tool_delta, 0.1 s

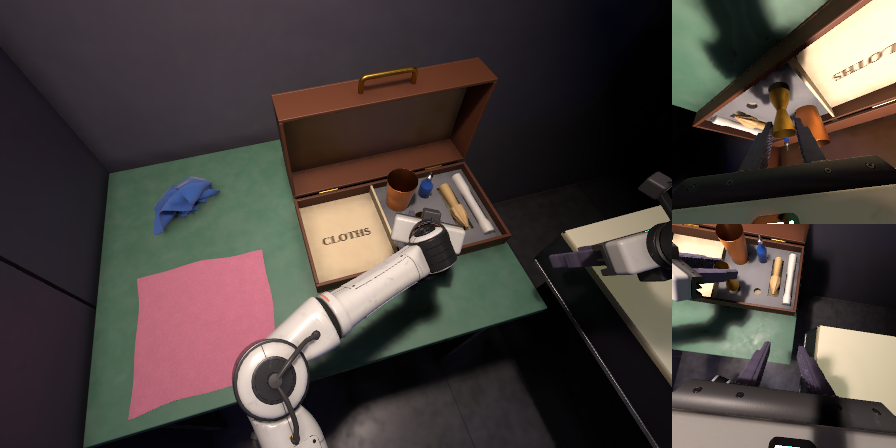R 430 563 277, -10 93 36, 96 0 27, 50. L 195 663 425, 18 71 68, -97 0 25, 39. Base. Camera 1584, 0 85 53, 100 1 0

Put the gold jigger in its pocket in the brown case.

R500500500 L502500501500500500490
